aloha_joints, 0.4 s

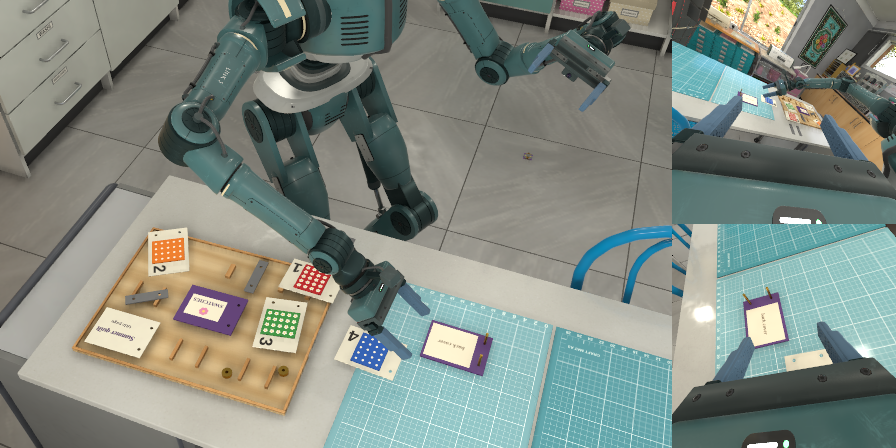R joints 89 61 -117 87 -86 13 -4, 601 -320 72, 66 34 -66, 46 -89 1, 89. L joints 24 20 11 106 -80 88 -27, 464 168 288, 23 -97 -7, -92 -24 32, 110. Torso joints 341. Base. Camera 1073 -884 1136, -52 43 -74, 63 78 0
[0.424, 0.350, 0.195, 1.857, -1.390, 1.528, -0.477, 1.00, 1.547, 1.058, -2.047, 1.519, -1.505, 0.230, -0.072, 0.81, 0.341, 0.000, 0.000, 0.000]

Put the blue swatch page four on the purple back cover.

[0.424, 0.350, 0.195, 1.857, -1.390, 1.528, -0.477, 1.00, 1.121, 1.175, -1.628, 1.473, -1.024, 0.190, -0.769, 0.85, 0.341, 0.000, 0.000, 0.000]
